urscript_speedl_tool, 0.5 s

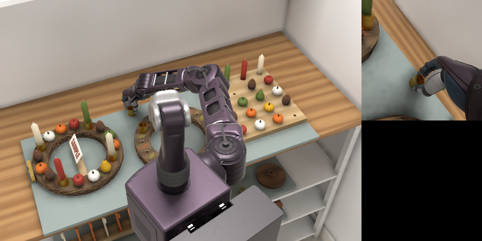R -190 1172 1190, 0 100 0, -62 0 78, 21, tips 13 22 104, 20 57 105, 5 56 105, -8 33 50, -18 33 45. Base. Camera 2074, -1 72 69, 100 1 0

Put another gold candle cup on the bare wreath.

speedl(in_tool([-0.045, -0.042, -0.098, 0.00, 0.00, 0.00]), a=5)
rq_move(235)
set_thumb([-0.001, -0.004, 0.002])
set_index([0.001, 0.002, 0.001])
set_middle([0.001, 0.002, 0.000])
set_ring([-0.001, 0.001, -0.003])
set_little([0.000, 0.002, -0.002])
set_base([0.000, 0.000, 0.000])
